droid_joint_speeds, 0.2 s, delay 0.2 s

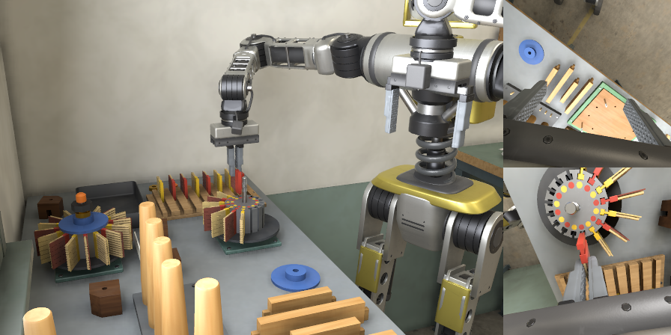R joints 70 85 -83 124 -98 81 -27, 324 -352 152, 0 0 -100, 92 -40 -1, 6. L joints 118 46 -95 113 -66 97 -112, 369 164 361, 0 0 -100, 0 100 0, 110. Torso joints 490. Base. Camera 1144 577 585, -65 -69 -32, -73 69 0

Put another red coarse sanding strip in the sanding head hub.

[-0.19, -0.08, -0.12, -0.10, -0.20, -0.25, 0.03, 1.00, 0.00, -0.01, 0.00, 0.00, 0.00, 0.00, 0.00, 0.00, 0.000, 0.000, 0.000, 0.00]
